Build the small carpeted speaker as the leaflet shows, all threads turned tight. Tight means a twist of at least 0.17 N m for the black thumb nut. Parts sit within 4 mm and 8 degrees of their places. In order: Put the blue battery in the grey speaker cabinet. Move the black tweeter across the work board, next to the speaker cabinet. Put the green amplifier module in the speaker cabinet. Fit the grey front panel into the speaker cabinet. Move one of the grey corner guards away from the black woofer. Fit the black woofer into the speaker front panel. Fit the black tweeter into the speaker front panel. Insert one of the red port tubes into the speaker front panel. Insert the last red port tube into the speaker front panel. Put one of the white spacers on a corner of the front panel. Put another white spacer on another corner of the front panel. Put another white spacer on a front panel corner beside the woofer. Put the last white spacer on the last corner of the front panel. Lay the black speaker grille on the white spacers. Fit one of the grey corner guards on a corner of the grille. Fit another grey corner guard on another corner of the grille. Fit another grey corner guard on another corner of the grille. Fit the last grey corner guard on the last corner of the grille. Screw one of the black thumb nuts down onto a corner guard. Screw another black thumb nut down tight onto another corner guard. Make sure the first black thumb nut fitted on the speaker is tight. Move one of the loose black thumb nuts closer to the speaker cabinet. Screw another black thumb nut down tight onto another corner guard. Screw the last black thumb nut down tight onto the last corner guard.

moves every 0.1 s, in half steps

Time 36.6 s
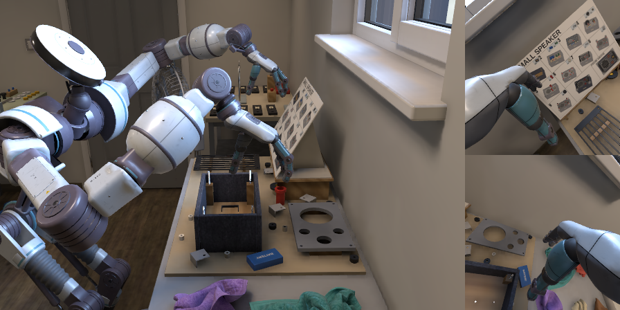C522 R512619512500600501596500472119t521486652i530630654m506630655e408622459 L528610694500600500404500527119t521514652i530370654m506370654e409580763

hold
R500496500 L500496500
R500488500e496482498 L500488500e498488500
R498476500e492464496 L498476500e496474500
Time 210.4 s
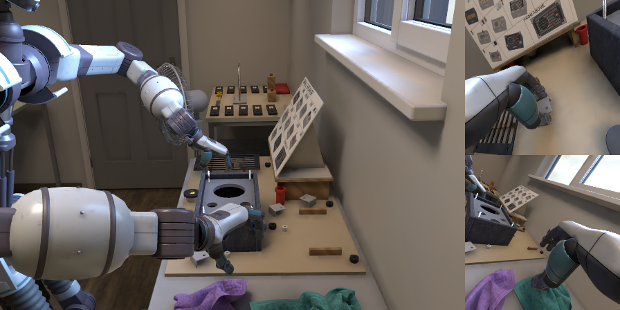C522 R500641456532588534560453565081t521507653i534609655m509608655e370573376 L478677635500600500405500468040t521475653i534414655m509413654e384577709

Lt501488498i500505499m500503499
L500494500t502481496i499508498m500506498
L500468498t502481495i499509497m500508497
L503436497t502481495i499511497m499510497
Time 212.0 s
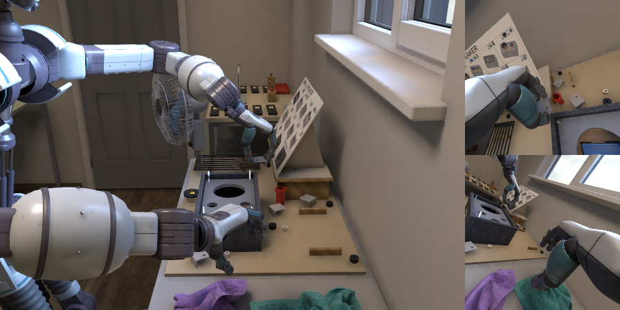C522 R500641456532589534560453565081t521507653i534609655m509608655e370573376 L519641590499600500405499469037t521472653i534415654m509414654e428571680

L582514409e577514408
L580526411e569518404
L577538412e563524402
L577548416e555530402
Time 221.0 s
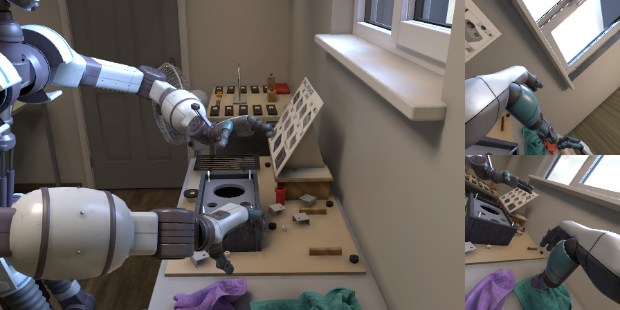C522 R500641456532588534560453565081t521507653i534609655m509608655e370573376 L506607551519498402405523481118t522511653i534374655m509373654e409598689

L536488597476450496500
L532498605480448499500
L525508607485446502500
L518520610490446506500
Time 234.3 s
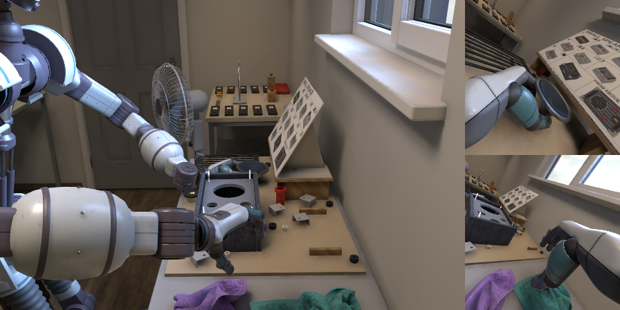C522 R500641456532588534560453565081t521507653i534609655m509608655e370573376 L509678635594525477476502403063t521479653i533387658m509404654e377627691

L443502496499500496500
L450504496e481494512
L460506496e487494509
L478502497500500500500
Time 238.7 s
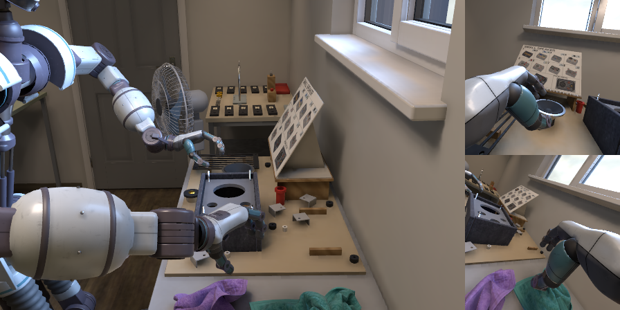C522 R500641456532588534560453565081t521507653i534609655m509608655e370573376 L475659640566555449425552459051t522478653i534405655m509406654e352577716

L510502517538540489500t500491500i500507500m500506500
L510502517537540484500t500493500i500506500m500505500
L512502517535540482500t500498500i500504500m500504500
L513504516533540482500t500502500i500501500m501500500
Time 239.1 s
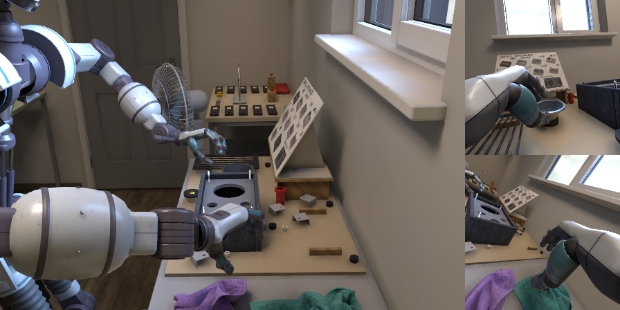C522 R500641456532588534560453565081t521507653i534609655m509608655e370573376 L477660644558563448425566497035t522470653i534414655m509414654e352574716

L514504518532540481500t500495499i500504499m500503499
L512506517530538479500t500499500i500501500m500501500
L512504517528536478500t500498500i500502500
L510506517524532479500t500492498i500504499m500504499
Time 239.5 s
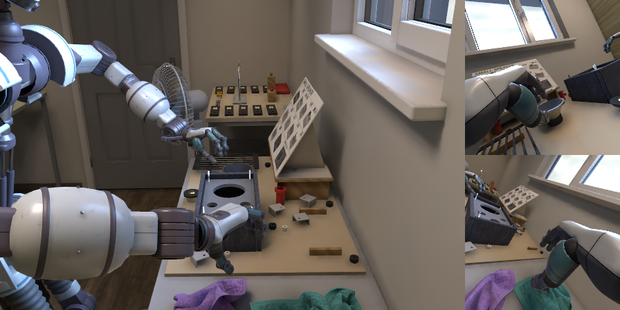C522 R500641456532588534560453565081t521507653i534609655m509608655e370573376 L479661647553567448440573532032t522468653i534416655m509416654e354576716

L511506515518526484500t500500501i500499500m501500500
L507506512513520489500t500502500i500498500m500499500
L504502507508512494500t500504501
L503500503503504497500
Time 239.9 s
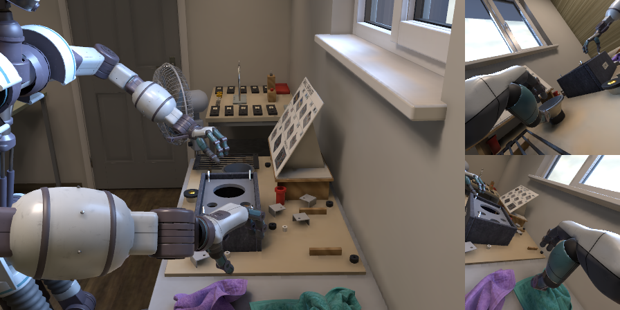C522 R500641456532588534560453565081t521507653i534609655m509608655e370573376 L481662650551567447453574548031t521468653i534416654m509416654e357579715

hold
hold
hold
L512508495
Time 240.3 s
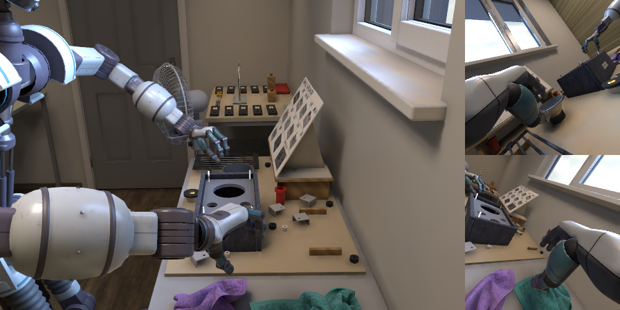C522 R500641456532588534560453565081t521507653i534609655m509608655e370573376 L481662650552567447453574548032t521468653i534416654m509416654e357579715

L523516489
L526518486
L522516487
L516516485
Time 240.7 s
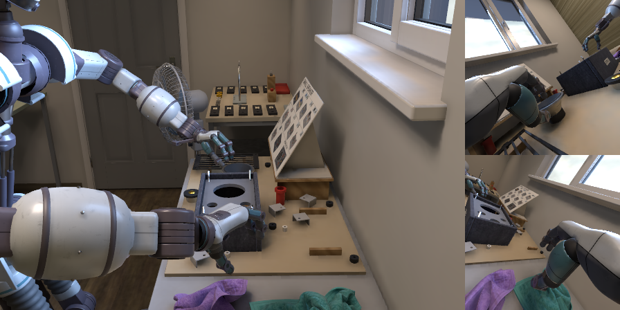C522 R500641456532588534560453565081t521507653i534609655m509608655e370573376 L486666647552567447453574548032t521468653i534416654m509416654e360585713

L514516487
L511514488
L511512490
L508508494
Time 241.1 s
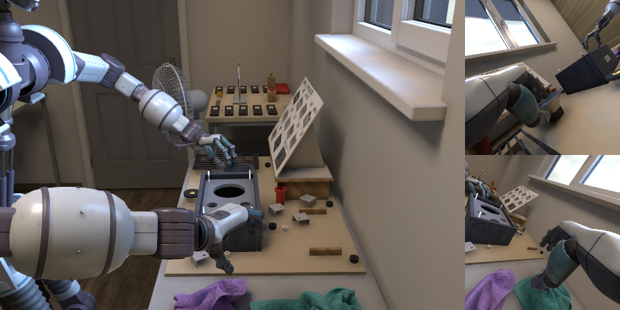C522 R500641456532588534560453565081t521507653i534609655m509608655e370573376 L489669645552567447453574548032t521468653i534416654m509416654e363589712

L503504497e509500498
hold
hold
L498502500500500500500
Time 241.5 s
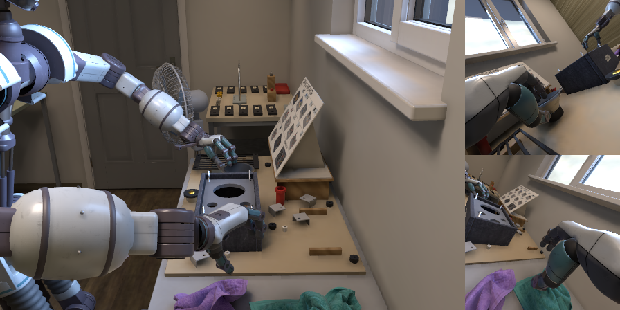C522 R500641456532588534560453565081t521507653i534609655m509608655e370573376 L489669645552567447453574548032t521468653i534416654m509416654e364588712

hold
Lt500498500i500501500m500501500
Lt500494500i500504500m500504500
hold
Li500504500m500504500
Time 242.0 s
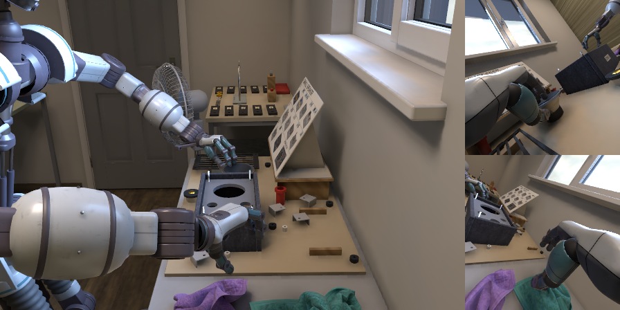C522 R500641456532588534560453565081t521507653i534609655m509608655e370573376 L489669645552567447453574548023t522463653i534419654m509419654e364588712

Lt500496500i500504500m500504500
Lt500496500i500504500m500504500
Lt500496500i500505500m500504500
Lt500496500i500505500m500504500
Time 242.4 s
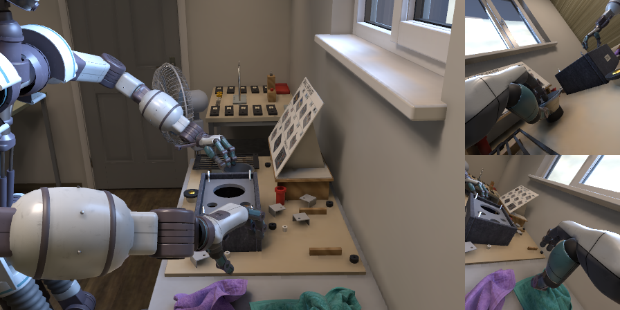C522 R500641456532588534560453565081t521507653i534609655m509608655e370573376 L489669645552567447453574548014t522459653i534424655m509424654e364588712

Lt500496500i500505500m500504500
Lt500496500i499500500m500499500
Lt499500500i500501500m501500500
Lt501486495i499508497m500507497
Lt503471488i498517494m499515494
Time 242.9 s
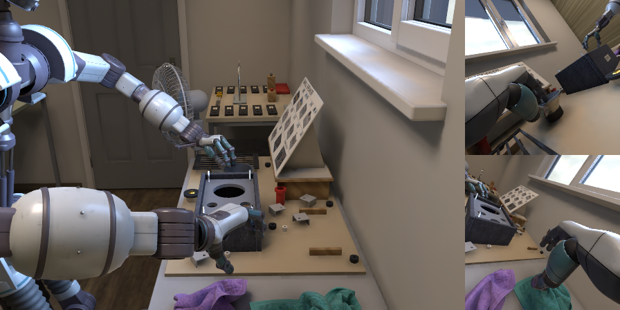C522 R500641456532588534560453565081t521507653i534609655m509608655e370573376 L489669645552567447453574548009t522455653i534426655m509425654e364588712

Lt505460480i496522491m498520490
Lt505462481
Lt505462481i496521491
L500500502
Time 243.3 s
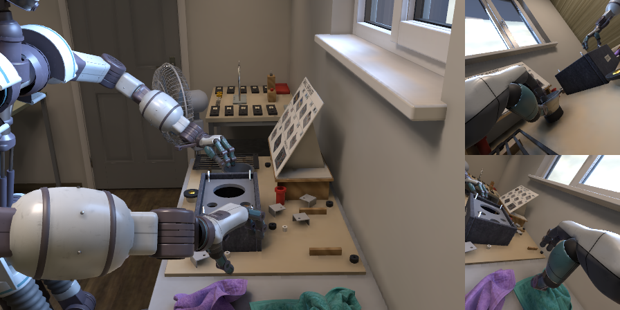C522 R500641456532588534560453565081t521507653i534609655m509608655e370573376 L489669644552566446454575548005t521453652i532427654m510427654e364589712

Lm498519491
hold
L500498502
L500492502
L500486502
L500478502
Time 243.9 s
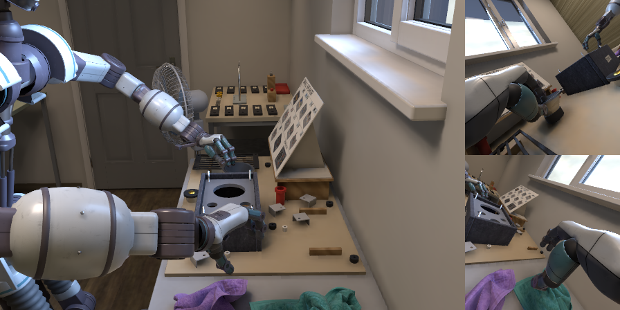C522 R500641456532588534560453565081t521507653i534609655m509608655e370573376 L489668645552566446454575548004t521452652i532427654m510428654e364588712

L498474501
L498476500
L498482500
L500486500500500500500
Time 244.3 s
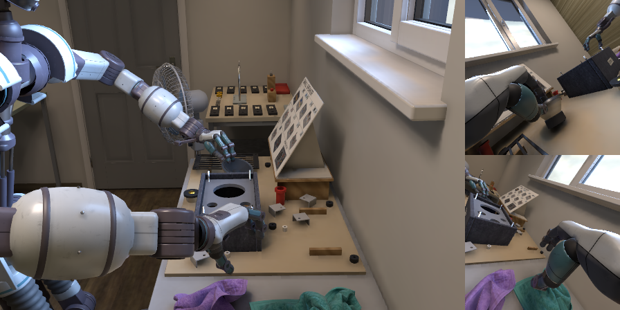C522 R500641456532588534560453565081t521507653i534609655m509608655e370573376 L489664645552567447453574548002t522451651i532428654m510429654e362585713

hold
Lt505466483i498521491m498518490
hold
L498492500
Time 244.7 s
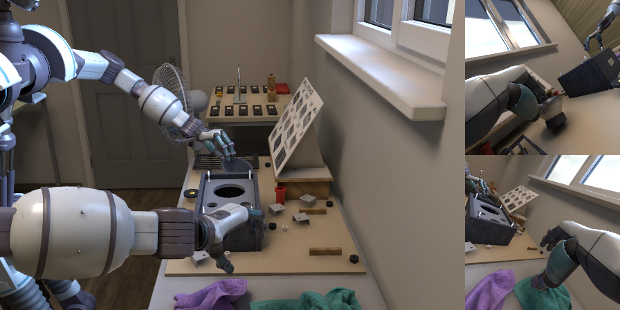C522 R500641456532588534560453565081t521507653i534609655m509608655e370573376 L489663645552567447453574548002t522451651i532428654m511428654e362585713

L498468501
L499440498
L497414479500504500500m495519489
L495408453500506500500
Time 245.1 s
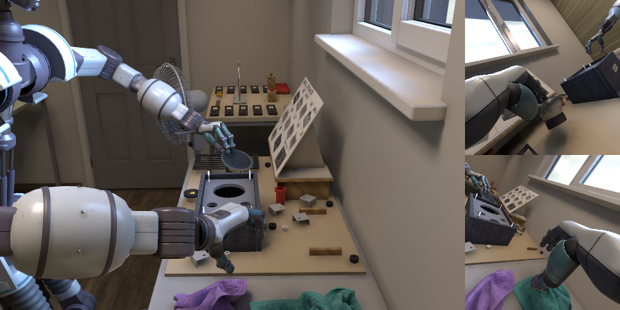C522 R500641456532588534560453565081t521507653i534609655m509608655e370573376 L489653643551568447453574549002t522451651i532428654m510428654e360579714

L495412431500510500500
L496422417501512502500m502518490
L496430406503512503500
L495434402503512503500
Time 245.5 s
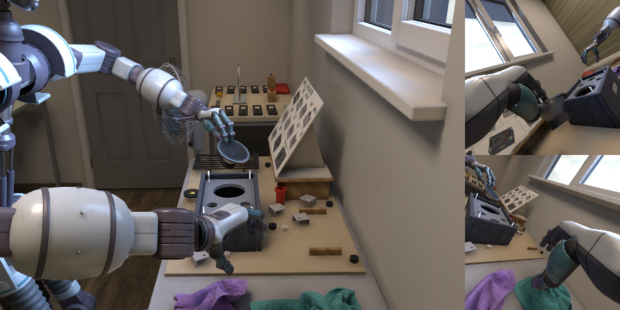C522 R500641456532588534560453565081t521507653i534609655m509608655e370573376 L488636626546570445455571554002t523451652i532428654m510429653e360575715

L494440400503514503500
L495442398503514503500
L495448398503514503500
L495452394504514501500t503463482i498518493m497515493
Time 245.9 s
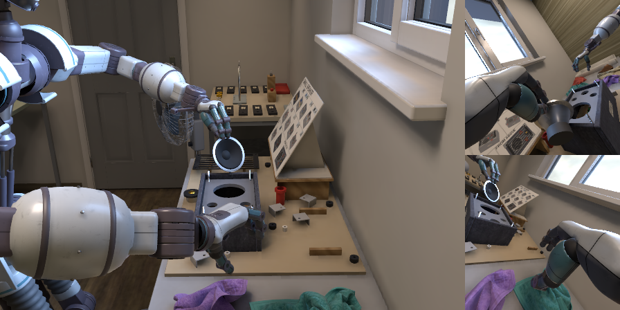C522 R500641456532588534560453565081t521507653i534609655m509608655e370573376 L486625604538573444459568561000t523451652i532432653m511433652e368576713

L494464391504512501500
L493478397501510502500
L495514420501508502500t505469484i496516493m497513494
L497538446t499508504i500496502m499496504
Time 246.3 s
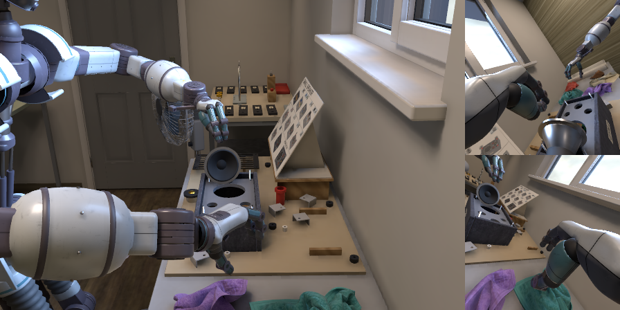C522 R500641456532588534560453565081t521507653i534609655m509608655e370573376 L485621583533575443463566565000t522443649i534435653m508436651e382577709

L500550475t499505504i500500502m501499504
L500546494i500502501
L498530501500500500500t501490497i498506498m500504498
Lt502480493i497510496m499509495
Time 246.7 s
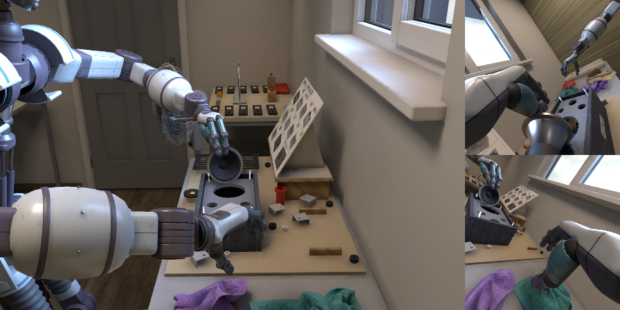C522 R500641456532588534560453565081t521507653i534609655m509608655e370573376 L485630580533575442463566565000t522446653i534434655m509434655e384583707

L501506502t500490496i498507497m499506497
Lt500494498i499506498m500504498
Lt499502500i500502500m500501500
L501502502i500502500
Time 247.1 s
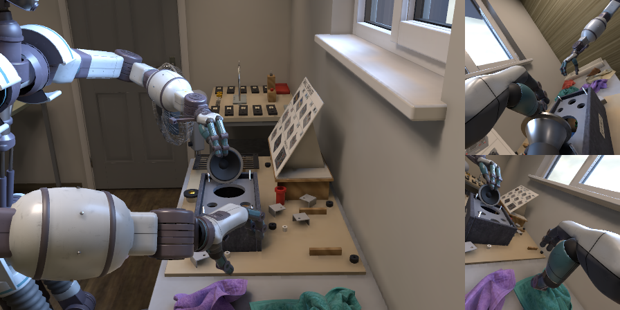C522 R500641456532588534560453565081t521507653i534609655m509608655e370573376 L485630580532575443463566566000t522445652i534433655m509435654e384583707

L500500500m499501500
Lt499501500i500502499
R502500500
hold
hold
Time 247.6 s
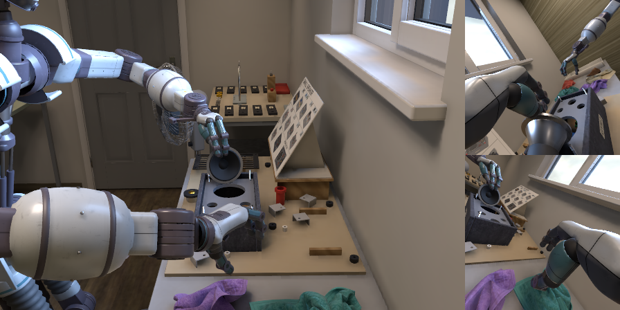C522 R500641456532588534560453565081t521507653i534609655m509608655e370573376 L485630579533575443463566566000t522446652i534434655m508435655e384582707

L501496502i500501500m500500499
L501488502500500500500t499508500i500494500m501493500
L501474502502500500500t499518501i501489500m501485501
L501466502504502501500t500521501i500481501m500482501
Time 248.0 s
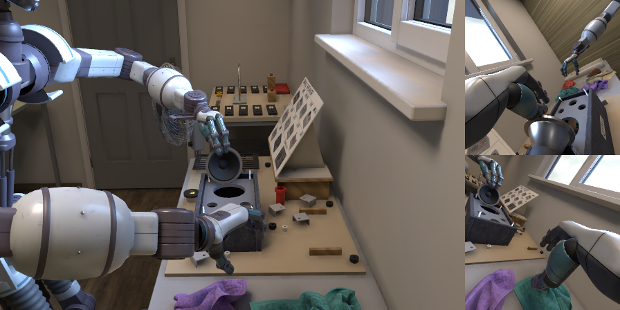C522 R500641456532588534560453565081t521507653i534609655m509608655e370573376 L485628580532576443463565566005t521453653i534429655m509428655e384580708

L501472502509504504500i500487500m500487500
L503486505513504505500t500507500i499493499m500494499
L505490505515506506500i499499499e521448497
L502492507517506508500e519452497
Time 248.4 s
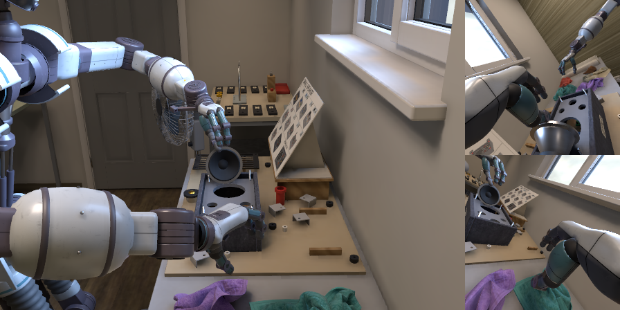C522 R500641456532588534560453565081t521507653i534609655m509608655e370573376 L485624581528581448463559572032t521468653i534416654m509416654e388570708

L502490509520506509500e522446493
L503488511524508510500e525438492
L507488512526508511500e530440487
L507492512530508514500e535442482
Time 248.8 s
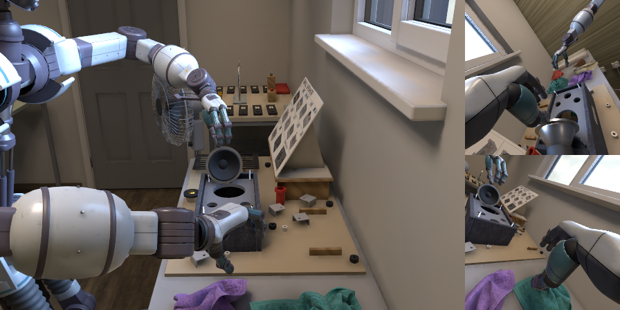C522 R500641456532588534560453565081t521507653i534609655m509608655e370573376 L486622583520590460464544582032t521468653i534416654m509415654e393558706

L507494512532508514500
L507496512532510512500
L505504514530510512500
L507506514528508511500
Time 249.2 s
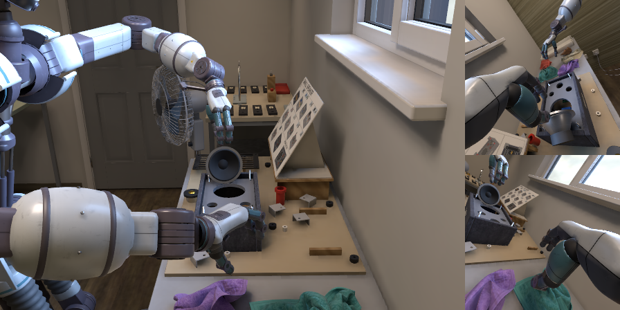C522 R500641456532588534560453565081t521507653i534609655m509608655e370573376 L486622586509597480467522592032t521468653i534416654m509415654e401548701

L505506512526508511500
L506508510524508510500
L504506507520506509500
L503502505513504505500
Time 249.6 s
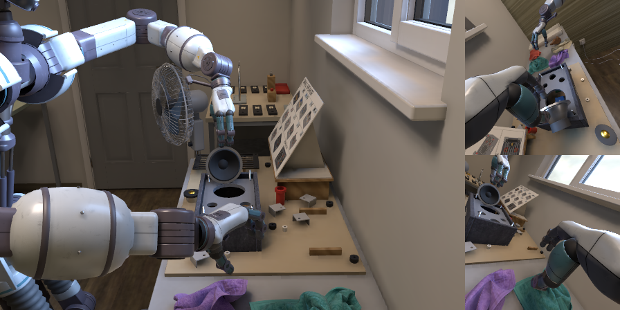C522 R500641456532588534560453565081t521507653i534609655m509608655e370573376 L487623589501600496471504596032t521468653i534416654m509415654e408542696

L501500502
L500500502502500500500
hold
hold
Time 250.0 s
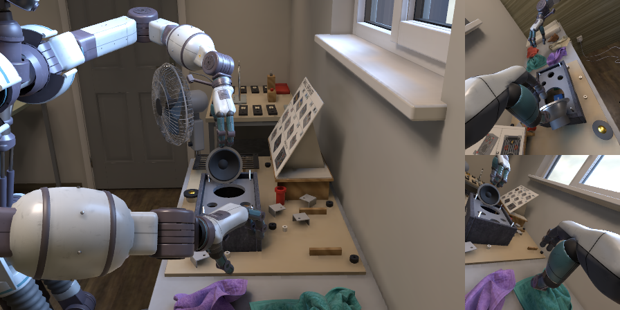C522 R500641456532588534560453565081t521507653i534609655m509608655e370573376 L487623590500600499471501596032t521468653i534416654m509415654e409541695

L499502498
L499504496500502500500
L498512493502504500500
L498518493502506500500
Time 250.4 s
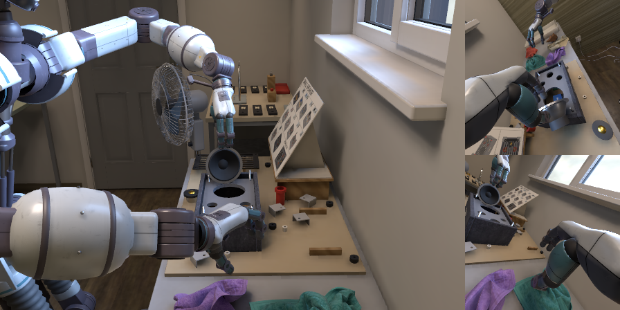C522 R500641456532588534560453565081t521507653i534609655m509608655e370573376 L487625589500600500473500596032t521468653i534416654m509415654e410541695

L498520493502506500500
L499518496
L499518498
L500514500
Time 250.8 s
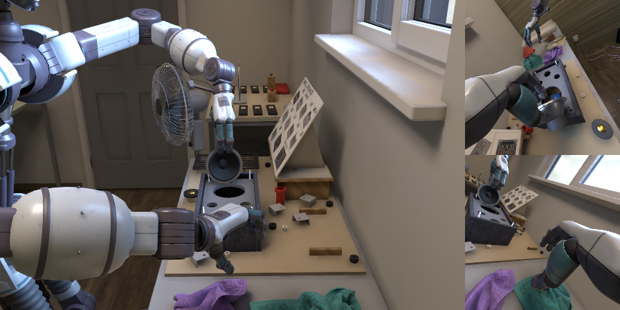C522 R500641456532588534560453565081t521507653i534609655m509608655e370573376 L487629588500600500475500597032t521468653i534416654m509415654e411543694

L500508500
hold
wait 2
Lt500497500i500502500m500502500
L500500500500502500500t500494500i500505500m500504500
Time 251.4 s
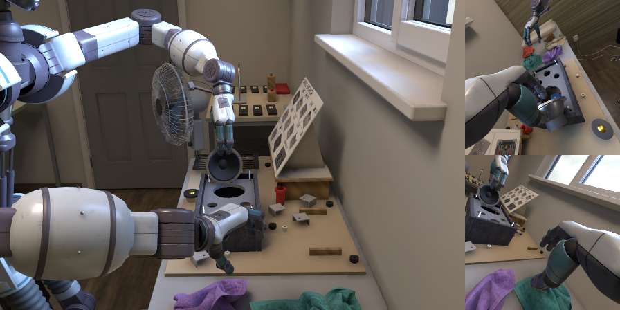C522 R500641456532588534560453565081t521507653i534609655m509608655e370573376 L487630588500600500475500597030t521467653i534417655m509416654e412543694

Lm500504500
L500500500500500500500t500495500i500505500m500504500
Lt500496500i500505500m500504500
Lt500496500i500505500m500504500
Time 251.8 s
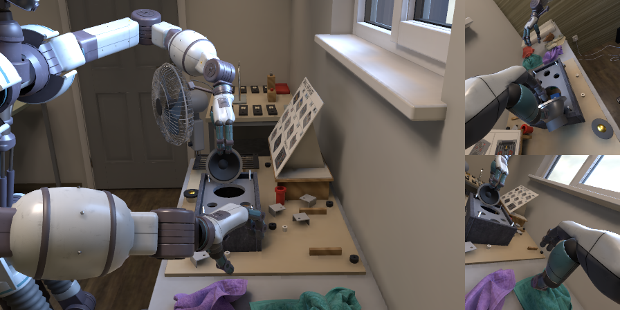C522 R500641456532588534560453565081t521507653i534609655m509608655e370573376 L487630588500600500475500597017t521461653i534424655m509422654e412543694

Lt500496500i500505500m500504500
Lt500496500i500505500m500504500
Lt500496500i500505500m500504500
Lt500495500i500505500m500504500
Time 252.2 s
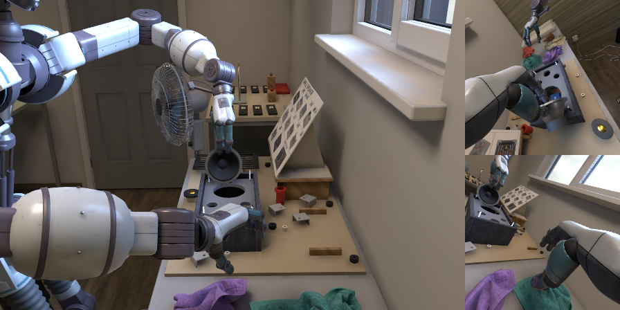C522 R500641456532588534560453565081t521507653i534609655m509608655e370573376 L487630588500600500475500597008t522456653i534429655m509427654e412543694

Lt500498500i500501500m500504500
Lt500500499m500505500
Lt501491497i499505498m500503498
Lt503474490i497513495m499510494
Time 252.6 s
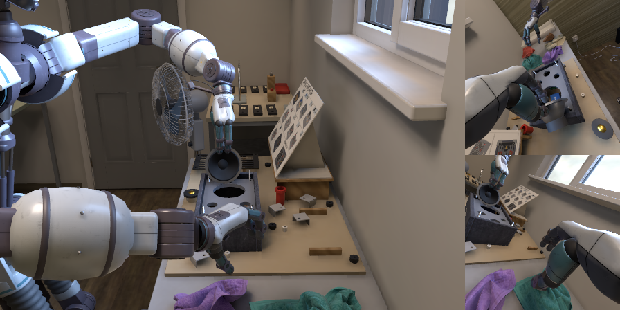C522 R500641456532588534560453565081t521507653i534609655m509608655e370573376 L487630588500600500476500597005t522456653i534430655m509429654e412543694

Lt505460482i496520492m499516491
Lt506458479i496522490m498518490
Lm498517491
hold
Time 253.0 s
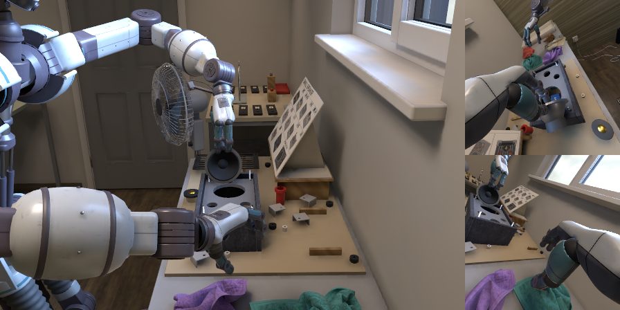C522 R500641456532588534560453565081t521507653i534609655m509608655e370573376 L486629588500600500476500597001t521454653i538434653m508430653e412543694

Li492517492
L500494498
L501486494
R500500500 L504482484
